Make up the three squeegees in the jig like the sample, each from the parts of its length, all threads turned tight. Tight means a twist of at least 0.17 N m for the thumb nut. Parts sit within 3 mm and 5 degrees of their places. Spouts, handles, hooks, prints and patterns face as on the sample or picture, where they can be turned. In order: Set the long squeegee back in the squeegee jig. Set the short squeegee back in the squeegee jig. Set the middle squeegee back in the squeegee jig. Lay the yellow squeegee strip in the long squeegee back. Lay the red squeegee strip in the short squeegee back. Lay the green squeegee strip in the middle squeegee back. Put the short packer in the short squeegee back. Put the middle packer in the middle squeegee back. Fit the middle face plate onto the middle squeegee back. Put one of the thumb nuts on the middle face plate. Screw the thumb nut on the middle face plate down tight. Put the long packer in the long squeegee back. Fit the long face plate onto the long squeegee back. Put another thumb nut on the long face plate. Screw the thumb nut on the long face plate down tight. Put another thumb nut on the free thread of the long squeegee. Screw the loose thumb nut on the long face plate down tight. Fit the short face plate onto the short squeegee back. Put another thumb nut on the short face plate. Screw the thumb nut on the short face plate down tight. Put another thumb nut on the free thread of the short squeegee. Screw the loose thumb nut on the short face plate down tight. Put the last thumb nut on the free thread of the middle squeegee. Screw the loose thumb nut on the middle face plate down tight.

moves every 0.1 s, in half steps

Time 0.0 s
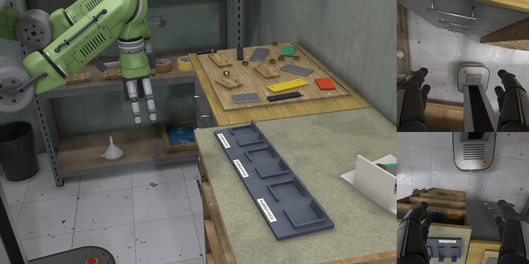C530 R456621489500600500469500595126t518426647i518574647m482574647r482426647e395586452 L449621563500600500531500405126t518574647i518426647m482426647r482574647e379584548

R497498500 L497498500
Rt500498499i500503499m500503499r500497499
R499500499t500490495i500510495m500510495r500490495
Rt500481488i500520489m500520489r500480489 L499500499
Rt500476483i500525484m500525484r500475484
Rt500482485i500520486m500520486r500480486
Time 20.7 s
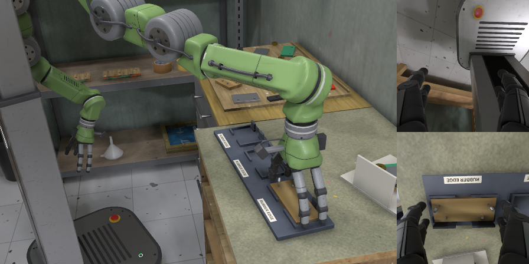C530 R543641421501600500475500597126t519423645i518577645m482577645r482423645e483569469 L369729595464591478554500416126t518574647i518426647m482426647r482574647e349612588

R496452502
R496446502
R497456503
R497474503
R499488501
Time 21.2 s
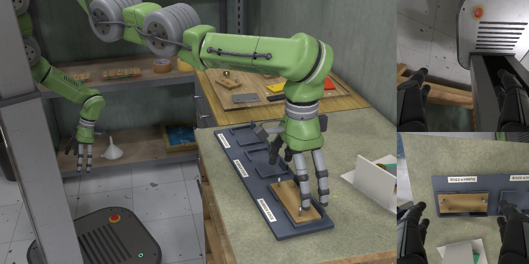C530 R543631421501600500475500597126t519423645i518577645m482577645r482423645e482566470 L369729595464591477554500416126t518574647i518426647m482426647r482574647e349612588

hold
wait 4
R497500503
hold
hold
hold
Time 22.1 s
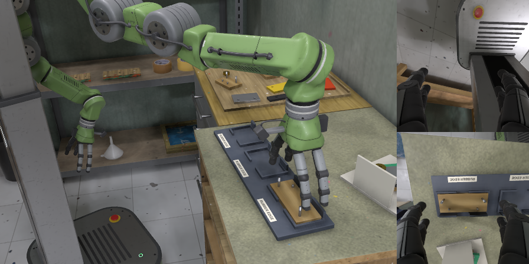C530 R543631421501600500474500597126t519423645i518577645m482577645r482423645e482566470 L369729595464591478554500416126t518574647i518426647m482426647r482574647e349612588

R496496507499496501500t500507502i500495502m500492502r500505502
R495496517499490501500t500513502i500489502m500487502r500510502
R492496540500476500500i500489501m500488501r500511501
R487494565500460500500t500511500i500489500m500489500r500511500
R482492597500440500500t500507500i500489500m500490500r500512500
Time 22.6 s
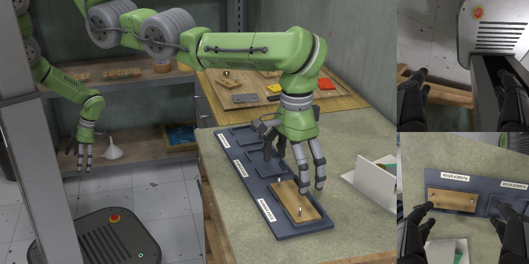C530 R541630431500600500454500589109t519438647i518563647m482562647r482436646e480570475 L369729595464591478554500416126t518574647i518426647m482426647r482574647e349612588

R479490624500422500500t500505500i500489500m500489500r500512500
R476490638501412501500t500504500i500495500m500496500r500505500
R476492643501410501500t500505500i500496500m500497500r500505500
R477492646501408501500t499500500i500497500m500498500r500503500
R475494645501406501500t500503501i500486501m500486500r500515501
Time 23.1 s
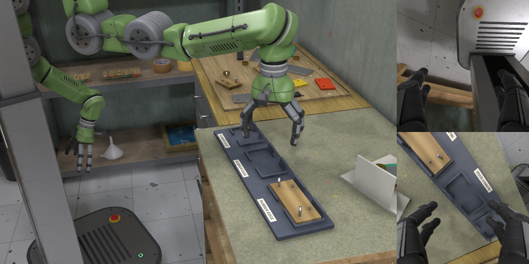C530 R536628466501600499405501531094t518444647i518554647m482554647r482446647e467577496 L369729595464591478554500416126t518574647i518426647m482426647r482574647e349612588

R475496645501406501500t500500499i500498500m500498500r500502500
R474498646501406501500t500503500i500496500m500497500r500504500e456514560 Le500498500
R475500645501406501500t500502499i500505499m500506499r500494499e463528553 Le499498501
R475502648501406501500e469530547 Le500498500
R475504648501406501500e471522545 Le500498500
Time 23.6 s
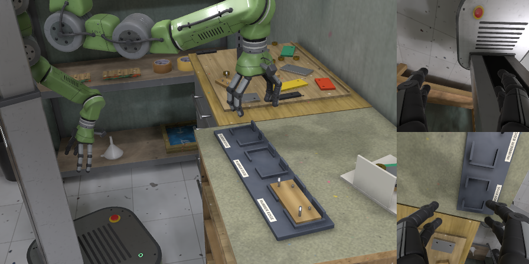C530 R530628503501600499413500450089t518447647i518552647m482552647r482448646e455582512 L369729595464591478554500416126t518574647i518426647m482426647r482574647e349612588

R475506648501406501500m500501500
R477508646501406501500
R477508646501406501500
R475510645501406501500
R475512645501406501500
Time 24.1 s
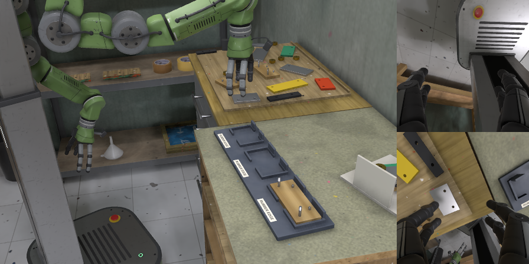C530 R524630541500600499479499402089t518447646i518552646m482553647r482447646e450582522 L369729595464591477554500416126t518574647i518426647m482426647r482574647e349612588

R475514642501410501500
R478514636503414500500
R480512622503422500500
R484510604503434500500
R486508578503450500500
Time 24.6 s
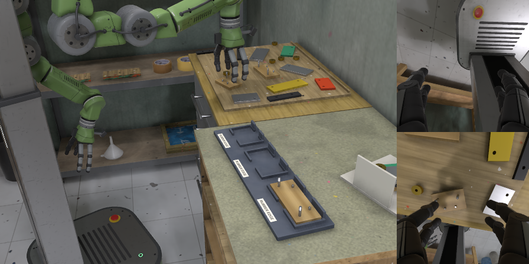C530 R519633572500600499546499411089t518447646i518552646m482553647r482447646e453581532 L369729595464591477554500416126t518574647i518426647m482426647r482574647e349612588

R490506554503464500500
R494502530503480500500
R498500514501490501500
R499500504
hold
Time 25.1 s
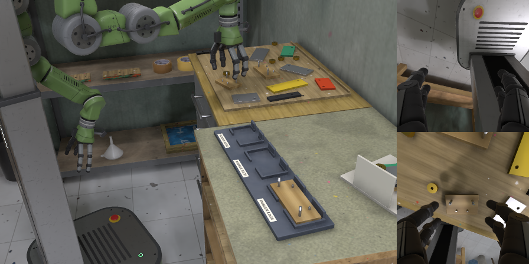C530 R518634578499600500558500418089t518447646i518552646m482553647r482447646e455580536 L369729595464591477554500416126t518574647i518426647m482426647r482574647e349612588

hold
R499498499
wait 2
R500500497
hold
Re499512499
hold
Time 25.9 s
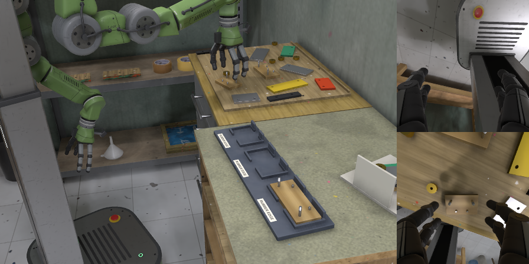C530 R518634578500600500557500418089t518447646i518552646m482553647r482447646e455581536 L369729595464591477554500416126t518574647i518426647m482426647r482574647e349612588

hold
R499498499
R499502499
R497508500501504499500
R496516502
R496524502500504500500
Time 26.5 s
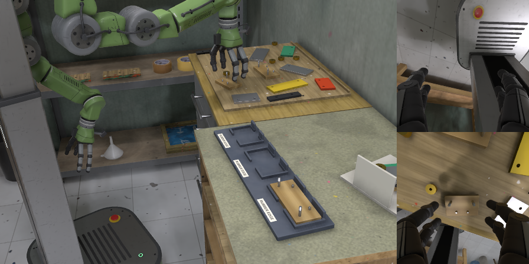C530 R518636578500600500556500417089t518447646i518552646m482553647r482447646e454582535 L369729595464591477554500416126t518574647i518426647m482426647r482574647e349612588

R497528500
R499530501
R499526499
R499520499
R499512499
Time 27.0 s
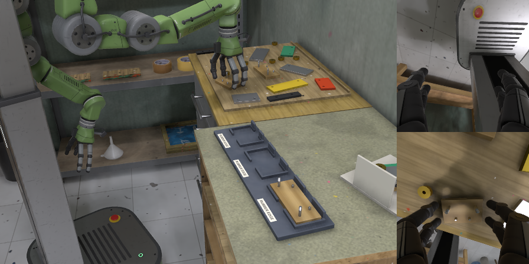C530 R518643578500600500555500417089t518447646i518552646m482553647r482447646e454586535 L369729595464591477554500416126t518574647i518426647m482426647r482574647e349612588

hold
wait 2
Rt500507500i500494500m500494500r500507500
Rt500512500i500488500m500489500r500512500
Rt500512500i500488500m500488500r500513500
Rt500499500i500500501m500499500r500507501
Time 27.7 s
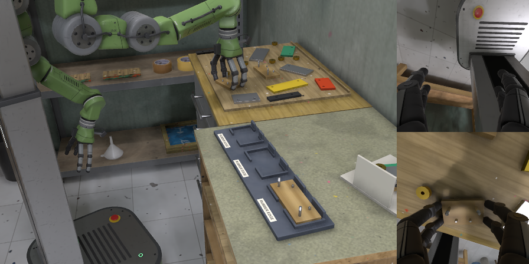C530 R518644578500600500555500417078t518454647i518548646m482548647r482453646e454586535 L369729595464591477554500416126t518574647i518426647m482426647r482574647e349612588

Rt500500501i500492500m500493500r500507500
Rt500506500i500484499m500485499r500514499
Rt500511499i500478498m500479498r500520498
Ri500480498r500521498
Ri500481499r500522498
Rm500482499
R499494499
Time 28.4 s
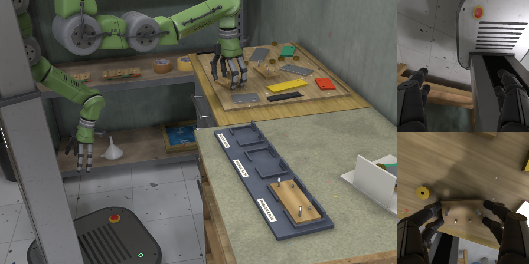C530 R518644578500600500555500417077t518453647i518546647m482546646r482453646e454586535 L369729595464591477554500416126t518574647i518426647m482426647r482574647e349612588

R499484499
R499468499
R499454499
R498450496500504500500
R498452490499512499500
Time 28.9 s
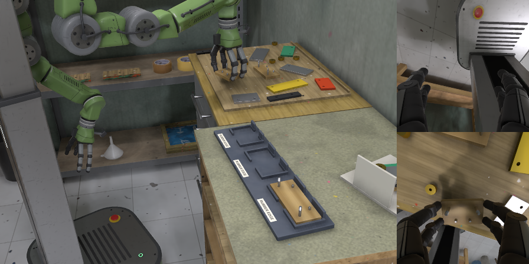C530 R518634578500600500553500415077t518453647i518546647m482546646r482453646e454583535 L369729595464591477554500416126t518574647i518426647m482426647r482574647e349612588

R499460475500528500500
R503472456500548500500
R504484435500572500500
R505486419500590500500
R505488411499602501500
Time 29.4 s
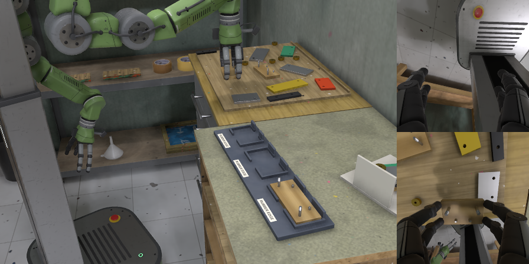C530 R519628563501600501498501400077t518453647i518546647m482546646r482453646e452582530 L369729595464591477554500416126t518574647i518426647m482426647r482574647e349612588

R506490406499608501500
R505492405499610501500
R506492404500610500500
R506496404499610501500
R506500404499610501500
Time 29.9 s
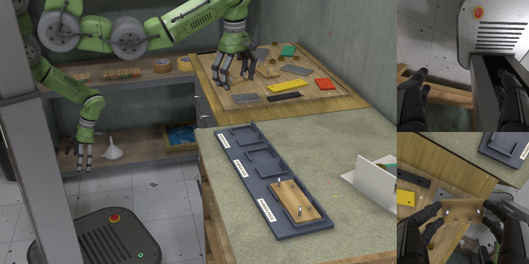C530 R521627538500600501415500447077t518453647i518546647m482546646r482453646e449586522 L369729595464591477554500416126t518574647i518426647m482426647r482574647e349612588

R508500405499610501500
R506504404499610501500e499504477
R506506404497610500500e499500477
R505508405497610500500e501500479
R505510408499608501500e507510479 Le499500499
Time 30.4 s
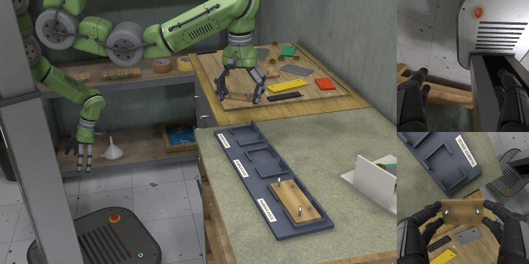C530 R522629513500600500409500542077t518453647i518546647m482546647r482453646e449588516 L369729595464591477554500416126t518574647i518426647m482426647r482574647e349612588

R506510409500606500500e511506477
R505512416499598499500e509508479 Le500498500
R504512426497586500500
R503510442499568501500
R502506458500550500500
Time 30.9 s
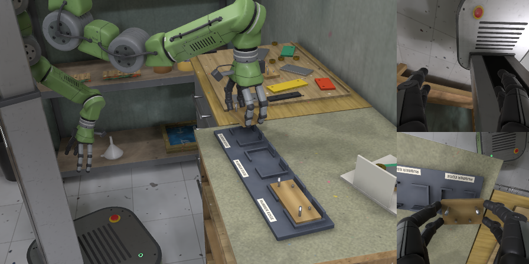C530 R524632495500600501459499591077t518453647i518546647m482546647r482453646e452591511 L369729595464591477554500416126t518574647i518426647m482426647r482574647e349612588

R501502473499532499500
R500500486499516499500
R498498496499506499500
hold
hold
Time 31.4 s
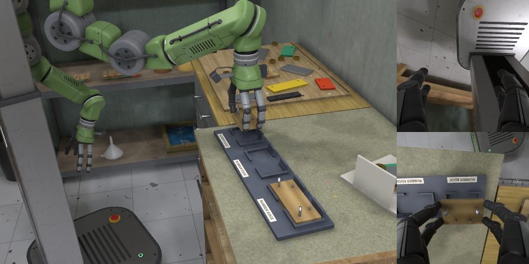C530 R524632491500600500474500597077t518453647i518546647m482546647r482453646e452592510 L369729595464591477554500416126t518574647i518426647m482426647r482574647e349612588

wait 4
R499498501
hold
hold
hold
R499506501
R499512501500502500500
R500522500
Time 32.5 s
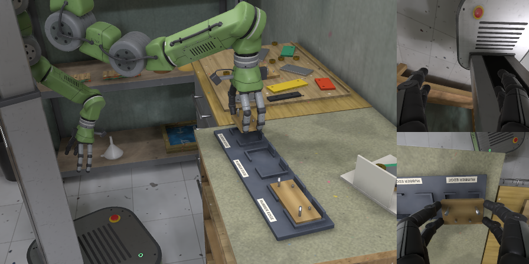C530 R524634492500600500475500597077t518453647i518546647m482546647r482453646e452593510 L369729595464591477554500416126t518574647i518426647m482426647r482574647e349612588

R500528500
R497534500
R497532500
R497524500
R499516501
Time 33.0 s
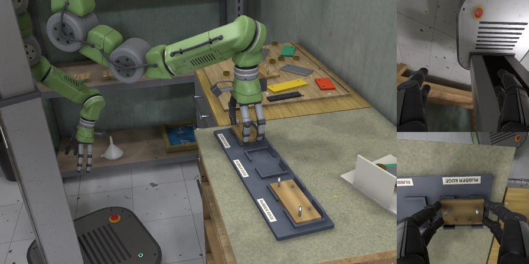C530 R524642491500600500475500597077t518453647i518546647m482546647r482453646e451597510 L369729595464591477554500416126t518574647i518426647m482426647r482574647e349612588

R499508501
Rr500521498
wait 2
Rt500505500i500491500m500491500r500510500
Rt500499500i500499500m500499500r500500501
Ri500501500m500501500r500499500
Rt500499500i500502500m500502500r500499500
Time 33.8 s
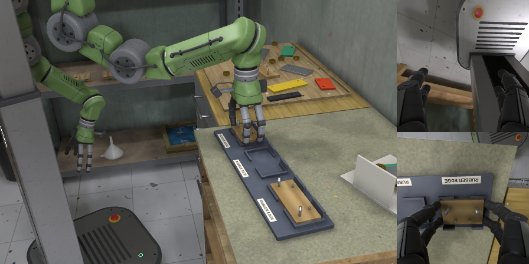C530 R524642491501600500475500597080t518451647i518547647m482547646r482451647e451598510 L369729595464591477554500416126t518574647i518426647m482426647r482574647e349612588

Rt500498500i500502500m500502500r500499500
Rt500497500i500503500m500503500r500498500
Rt500495500i500506500m500506500r500495500
Rt500495500i500506500m500505500r500494500
Rt500498500i500503500m500503500r500495500
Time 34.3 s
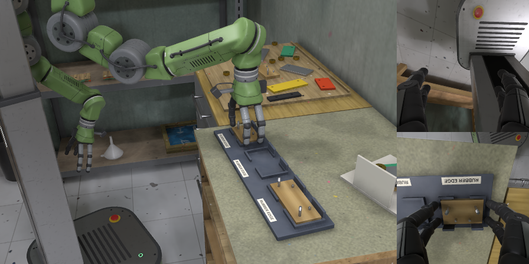C530 R524643492500600500475500597091t518446647i518553647m482553647r482447647e451598510 L369729595464591477554500416126t518574647i518426647m482426647r482574647e349612588

hold
R500494500t500501500r500501500
R499484501
R497470500
R497454500
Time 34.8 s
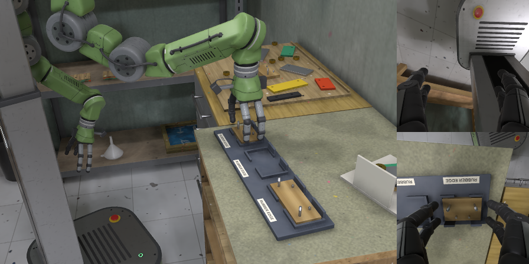C530 R524639491501600500475500597090t518447647i518553647m482553647r482447647e451597510 L369729595464591477554500416126t518574647i518426647m482426647r482574647e349612588

R499448499
R500458500
R499474501
R499488501
hold
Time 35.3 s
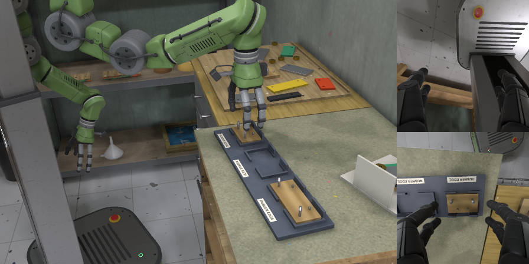C530 R524631492500600500475500597090t518447647i518553647m482553647r482447647e453592510 L369729595464591477554500416126t518574647i518426647m482426647r482574647e349612588

hold
R500498506t500494500i500506500m500506500r500494500
R502498516t500489500i500511500m500512500r500489500
R508496538t500489500i500511500r500489500e503488511
R514492560500498500500e506486517
R523490591e516490524
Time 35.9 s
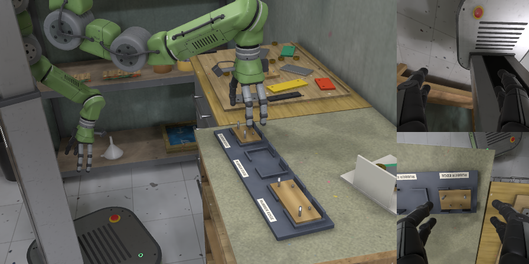C530 R526630499500600500474500597112t518436647i518564647m482564647r482436647e453590512 L369729595464591478554500416126t518574647i518426647m482426647r482574647e350611588

R528490615500498500500e523492531
R533490631e529484536 Le494504497
R534490635501498499500
R534492638
R533494639503498500500
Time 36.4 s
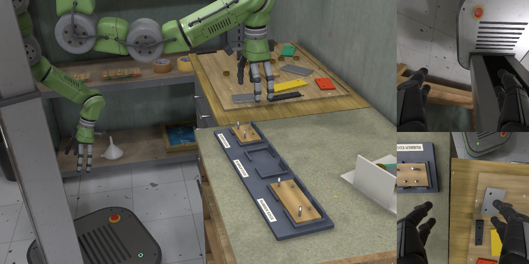C530 R535628531500600499473501596114t518435647i518565647m482565647r482436647e461587521 L369729595464591477554500416126t518574647i518426647m482426647r482574647e349612588

R534500638
R536504639501498499500
R536506639501496499500
R533508636
R533512634
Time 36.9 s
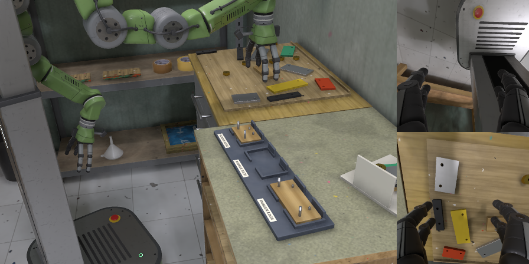C530 R544630567499600499471501596114t518435647i518565647m482565647r482436647e476584538 L369729595464591477554500416126t518574647i518426647m482426647r482574647e349612588

R531514627503498497500
R528514615
R524512597
R517508572
R514504549
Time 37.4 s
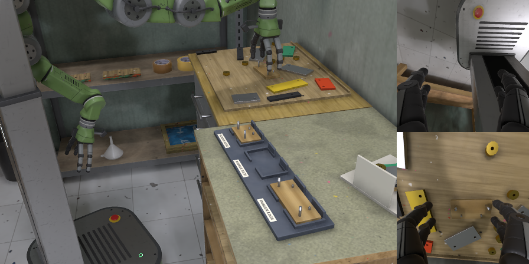C530 R551634595499600499470501595114t518435647i518565647m482565647r482436647e486575554 L369729595464591477554500416126t518574647i518426647m482426647r482574647e349612588

R508502527
R503500511501498499500
hold
hold
hold
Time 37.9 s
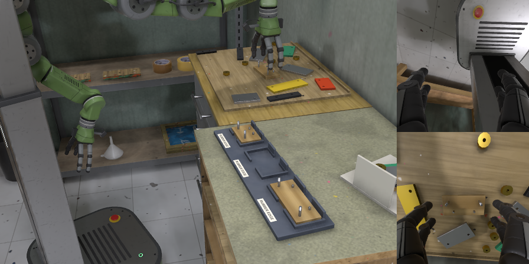C530 R552634598500600500469500595114t518435647i518565647m482565647r482435647e487572557 L369729595464591477554500416126t518574647i518426647m482426647r482574647e349612588

hold
hold
R500498497
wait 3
R497504500
R496512502500502500500
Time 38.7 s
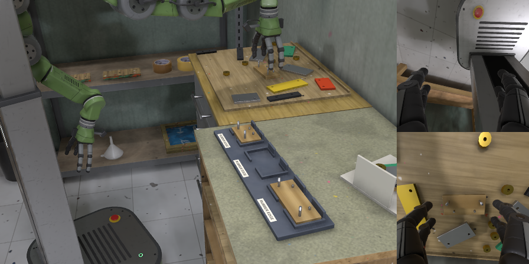C530 R553635598500600500469500595114t518435647i518565647m482565647r482435647e488572556 L369729595464591477554500416126t518574647i518426647m482426647r482574647e349612588

R496520502
R497526503
R499528501
R499530499
R497522497
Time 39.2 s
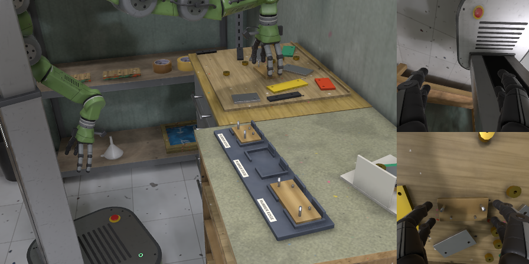C530 R552642599500600500470500595114t518435647i518565647m482565647r482435647e488573557 L369729595464591477554500416126t518574647i518426647m482426647r482574647e349612588

R497516497
hold
hold
hold
Rt500508500i500495500m500495500r500505500
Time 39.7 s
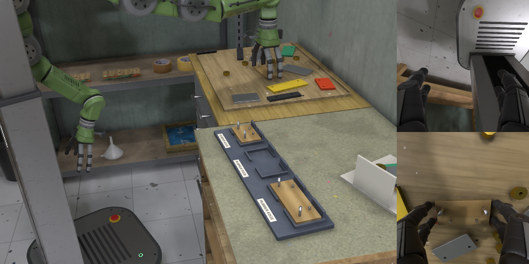C530 R552644599500600500470500595113t518435647i518565647m482565647r482436647e488573557 L369729595464591477554500416126t518574647i518426647m482426647r482574647e349612588

Rt500513500i500489500m500489500r500510500
Rt500513500i500489500m500488500r500511500
Rt500502500i500499500m500499500r500511500
Rt500502501i500491501m500491501r500507501
Rt500509502i500480502m500480502r500516502
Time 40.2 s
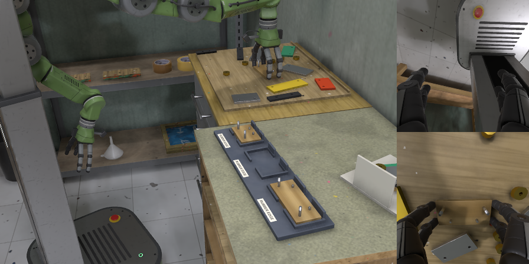C530 R552644599500600500470500595103t518442647i518560646m482560646r482442646e488573557 L369729595464591477554500416126t518574647i518426647m482426647r482574647e349612588

Rt500515501i500470501m500470501r500524501
Rt500516501i500473501m500473501r500526501
Ri500475501m500475501
Rr500527501
R499494499
R497484500
R499468499
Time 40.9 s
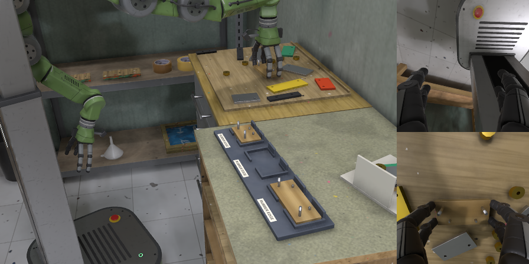C530 R552642599500600500470500595100t518441647i518558647m482558647r482441647e488573557 L369729595464591477554500416126t518574647i518426647m482426647r482574647e349612588

R497454497
R497446492
R495448485
R493460463
R490474438
